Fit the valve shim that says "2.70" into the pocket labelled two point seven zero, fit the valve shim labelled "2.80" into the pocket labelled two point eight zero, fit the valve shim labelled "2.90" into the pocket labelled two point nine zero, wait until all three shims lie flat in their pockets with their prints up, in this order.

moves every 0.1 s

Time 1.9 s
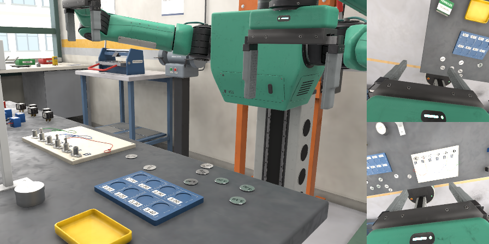C514 R434501477500600500426500568110e421486560 L537523371500600500427500568110e622507385

R501499501500500500460 L501499501
R504504499500500500460e500500500
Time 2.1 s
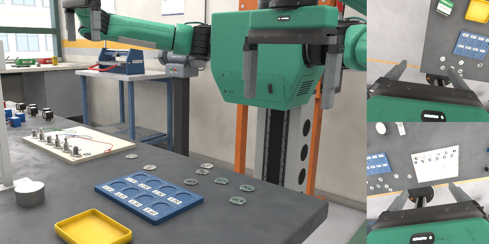C514 R434501477500600500426500568097e421486560 L538523371500600500427500568110e622507385

R508513497500500500460e501495500
R514524494500500500460e501493502
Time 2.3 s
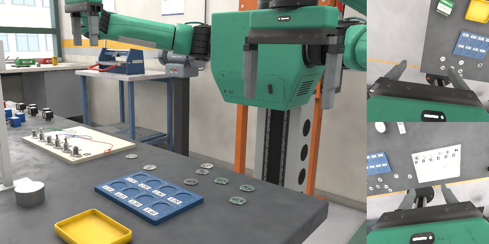C514 R437505476500600500426500568058e421485561 L538523371500600500427500568110e622507385

R520534490e502489500
R524542488e501496495
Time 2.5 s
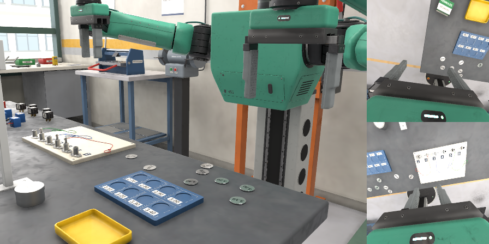C514 R440512474500600500426500568046e422483561 L538522371500600500427500568110e622507385

R525544487e500507488
R524545487
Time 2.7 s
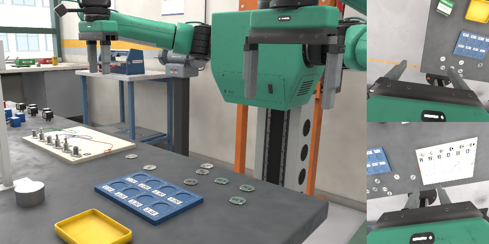C514 R447524470500600500426500568046e422484559 L538523371500600500427500568110e622507385

R524544487
R524545487
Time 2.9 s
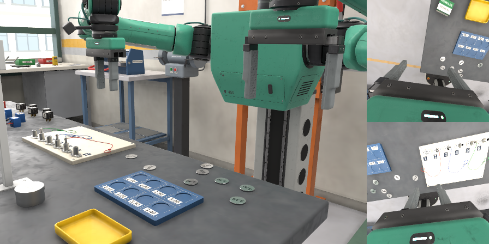C514 R452534467500600500426500568046e422488555 L537523371500600500427500568110e622507385

R524545488
R524546488
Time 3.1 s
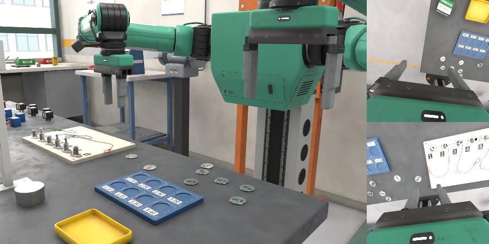C514 R456542465500600500426500568046e422493551 L538523371500600500427500568110e622507385

R523546488
R520545490 L500499501
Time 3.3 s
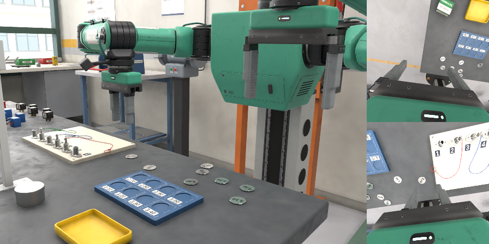C514 R462555461500600500426500568046e422498546 L538523371500600500427500568110e622507385

R517542492
R512535495
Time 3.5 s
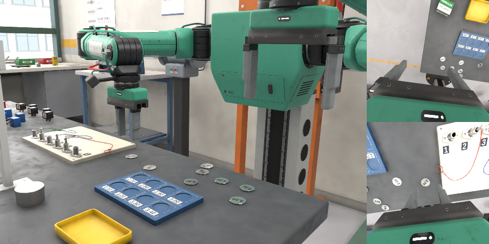C514 R465562460500600500426500568046e423503543 L538523371500600500427500568110e622507385

R506526498
R502517500
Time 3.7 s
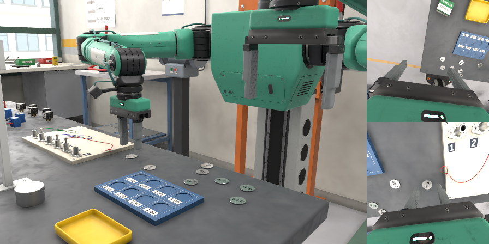C514 R466569459500600500426500568046e424507541 L537523371500600500427500568110e622507385

R500509501
R500504501
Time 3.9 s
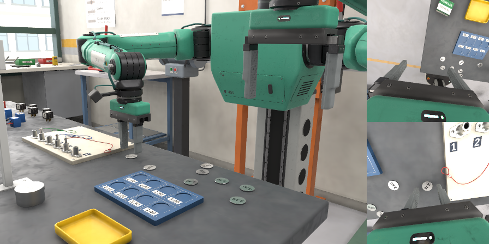C514 R466571459500600500426500568046e424508541 L537523371500600500427500568110e622507385

R500502501
hold
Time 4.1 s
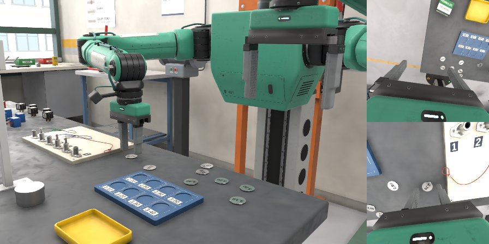C514 R466572459500600500426500568046e424508541 L538523371500600500427500568110e622507385

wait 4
R501498502
hold
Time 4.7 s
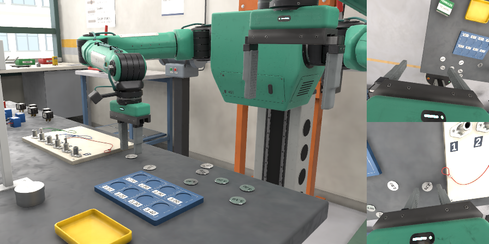C514 R466572459500600500426500568046e424508541 L538523371500600500427500568110e622507385

R500499502
hold
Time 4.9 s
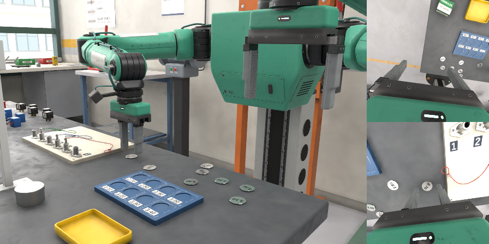C514 R466571459500600500426500568046e424508542 L538523371500600500427500568110e622507385

hold
hold
R501501500
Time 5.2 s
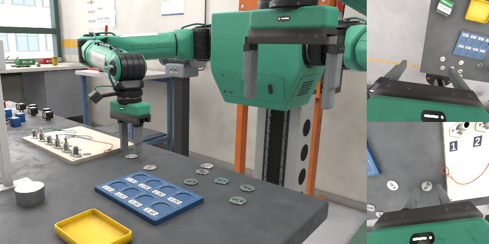C514 R466571459500600500426500568046e424508542 L537523371500600500427500568110e622507385

R501503500
R500504500
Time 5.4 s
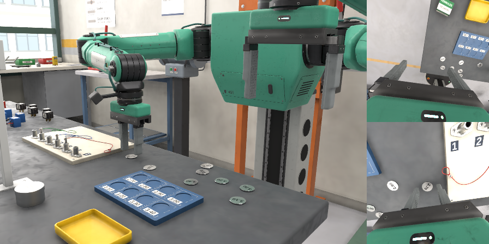C514 R467572459500600500426500568046e424509541 L538523371500600500427500568110e622507385

R500504501
R501504501
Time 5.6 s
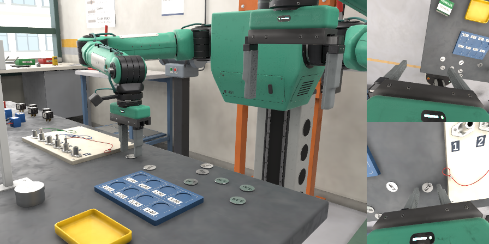C514 R467573459500600500426500568046e424509541 L537523371500600500427500568110e622507385

R501504501
R500503501
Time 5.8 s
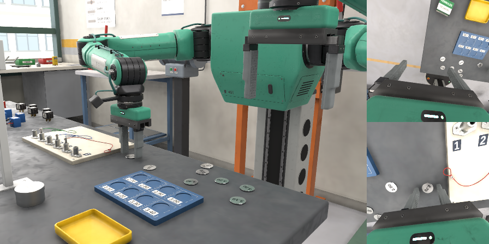C514 R467574459500600500426500568046e424510541 L537523371500600500427500568110e622507385

R500502501
R500502501
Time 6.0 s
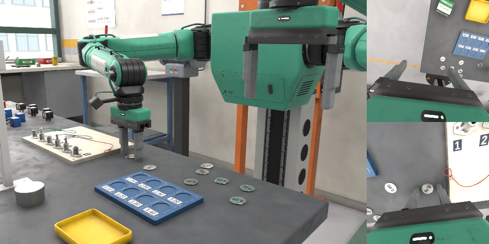C514 R467575459500600500426500568046e424510541 L538523371500600500427500568110e622507385

R500502501
R500502501
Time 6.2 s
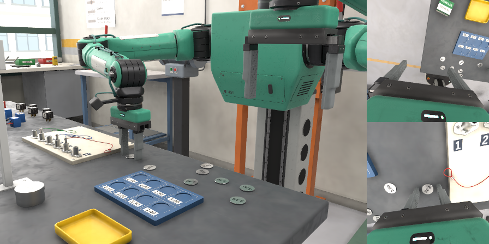C514 R467575459500600500426500568046e424511541 L538523371500600500427500568110e622507385

R500499501
hold
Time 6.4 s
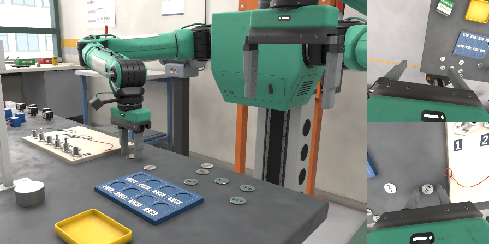C514 R467575459500600500426500568046e424511541 L538522371500600500427500568110e622507385

hold
hold
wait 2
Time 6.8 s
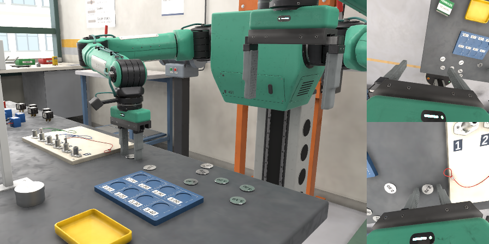C514 R467575458500600500426500568046e424511541 L538523371500600500427500568110e622507385

R500499501500500500474
hold
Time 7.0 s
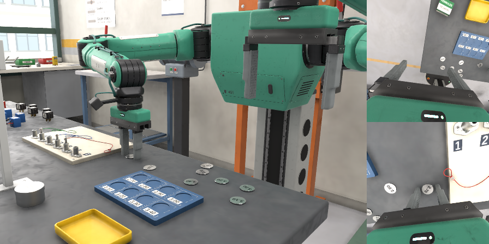C514 R467575458500600500426500568031e424511541 L538523371500600500427500568110e622507385

hold
hold
hold
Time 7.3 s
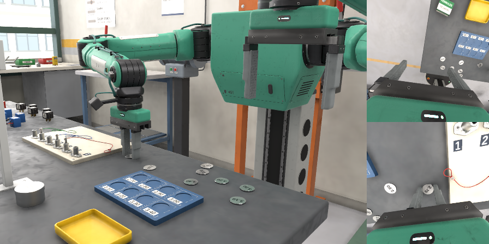C514 R467575458500600500426500568029e424511541 L538523371500600500427500568110e622507385

R501493500
R502487497
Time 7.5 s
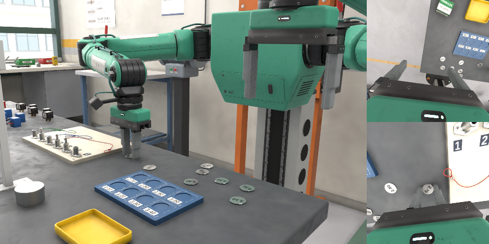C514 R467574458500600500426500568029e424510541 L537523371500600500427500568110e622507385

R505483484
R509482470
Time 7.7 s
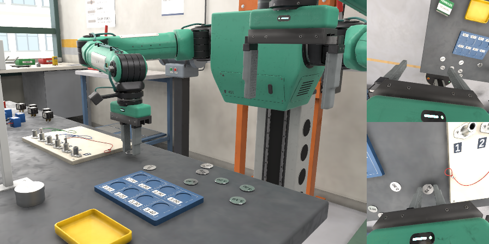C514 R467572457500600500426500568029e425509538 L537522371500600500427500568110e622507385

R512486461
R513492458
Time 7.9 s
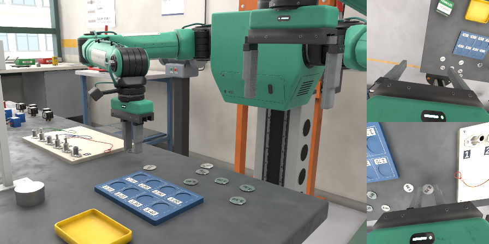C514 R469568449500600500426500568029e428508529 L537522371500600500427500568110e622507385

R512495457e520497459
R512497457e522496460
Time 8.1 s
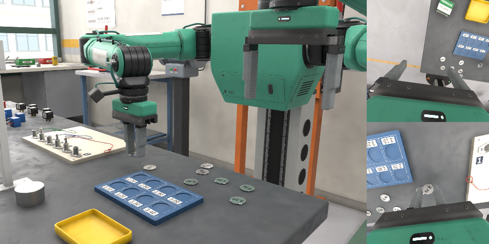C514 R472567439500600501426500568029e432507520 L538523371500600500427500568110e622507385

R512499461
R510502466
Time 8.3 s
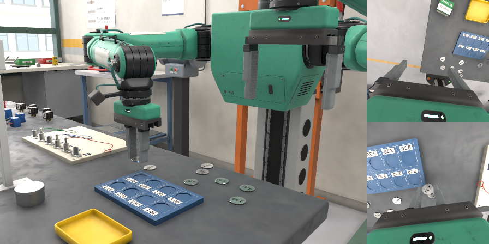C514 R475567430500600501426500568029e437507512 L538523371500600500427500568110e622507385

R507505476
R504507486
